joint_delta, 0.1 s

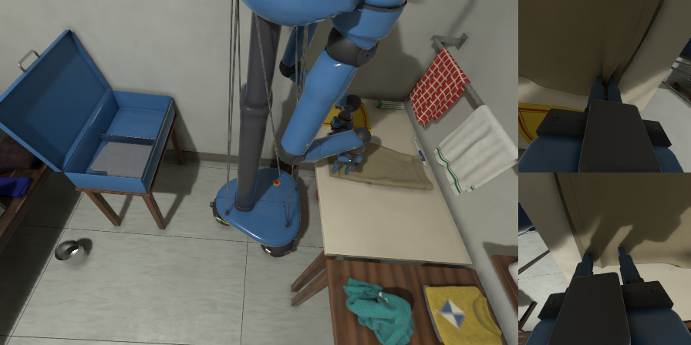R joints -26 -18 107 0 -88 -64, 296 -111 303, 0 0 -100, 100 0 0, 48. L joints -28 -16 104 0 -88 -62, 301 96 297, 0 0 -100, -100 1 0, 11. Torso joints 763. Base. Camera -146 -814 1215, 6 58 -81, 99 3 10

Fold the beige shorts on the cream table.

R485481514493517517514 L500500496500502500494 B500500500
